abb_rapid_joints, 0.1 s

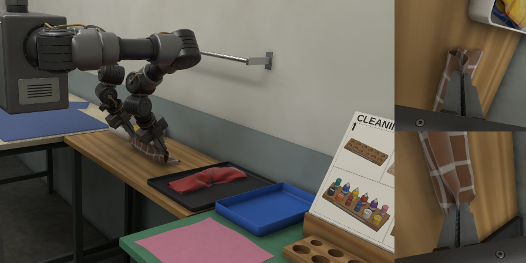R joints 93 11 -127 115 -59 -46 -79, 517 -112 68, 55 6 -83, 83 0 55, 3. L joints 87 11 -117 113 -71 -46 103, 516 107 68, 55 -2 -83, 83 0 55, 2. Torso joints 746. Base. Camera -405 -1454 598, 60 75 -27, 79 -62 5
T_ROB_R: MoveAbsJ [93.0,10.5,-126.8,115.3,-58.8,-45.6,-79.1], vmax, fine, tool0;
T_ROB_R: g_MoveTo 2.8;
T_ROB_L: MoveAbsJ [87.5,11.3,-117.5,113.5,-71.5,-46.0,103.0], vmax, fine, tool0;
T_ROB_L: g_MoveTo 2.4;
Set_torso [745.8];
Set_base [0.0,0.0,0.0];

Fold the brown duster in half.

T_ROB_R: MoveAbsJ [88.5,8.9,-126.7,117.1,-64.7,-52.6,-72.8], vmax, fine, tool0;
T_ROB_R: g_MoveTo 0.0;
T_ROB_L: MoveAbsJ [85.4,7.8,-121.6,115.3,-74.6,-51.6,111.4], vmax, fine, tool0;
T_ROB_L: g_MoveTo 4.1;
Set_torso [744.7];
